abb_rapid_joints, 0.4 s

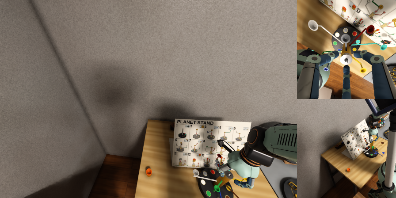R joints 21 -2 137 4 40 60, 272 -106 190, -1 0 -100, 12 -99 0, 44, tips 0 -31 147, 26 15 146, -25 15 146. Torso joints 288. Base. Camera 58 221 733, 79 10 -61, 12 -99 0
MoveAbsJ [20.9,-2.4,136.5,3.7,39.6,59.7], vmax, fine, tool0;
g_MoveTo 43.9;
Set_thumb [0.0,-30.5,146.6];
Set_index [25.8,14.7,146.4];
Set_middle [-25.5,14.9,146.5];
Set_torso [287.9];
Set_base [0.0,0.0,0.0];

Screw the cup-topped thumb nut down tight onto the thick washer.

MoveAbsJ [20.9,-4.3,135.6,3.5,42.5,60.1], vmax, fine, tool0;
g_MoveTo 45.8;
Set_thumb [0.0,-31.4,146.5];
Set_index [26.9,15.6,146.7];
Set_middle [-26.6,15.8,146.7];
Set_base [0.1,0.0,0.0];
